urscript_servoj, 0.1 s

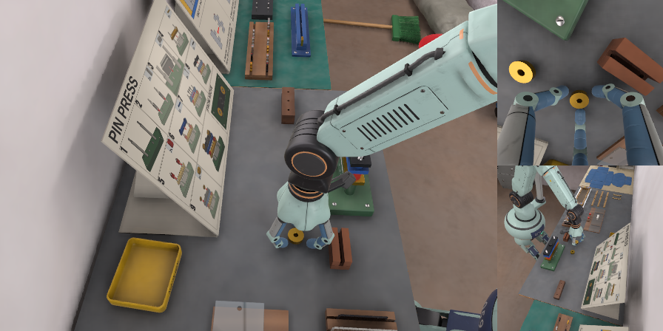R joints -3 17 113 -1 38 -108, 420 25 17, 1 0 -100, -37 93 0, 42, tips 0 -29 146, 25 15 146, -25 14 147. Torso joints 155. Base. Camera 356 408 689, 25 -58 -78, -92 -39 0
servoj([-0.0556, 0.2932, 1.9727, -0.0128, 0.6712, -1.8867])
rq_move(180)
set_thumb([0.000, -0.029, 0.146])
set_index([0.025, 0.015, 0.146])
set_middle([-0.025, 0.014, 0.147])
set_torso([0.155])
set_base([0.000, 0.000, 0.0000])

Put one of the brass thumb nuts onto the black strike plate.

rq_move(192)
set_thumb([0.000, -0.024, 0.146])
set_index([0.021, 0.012, 0.146])
set_middle([-0.020, 0.011, 0.147])
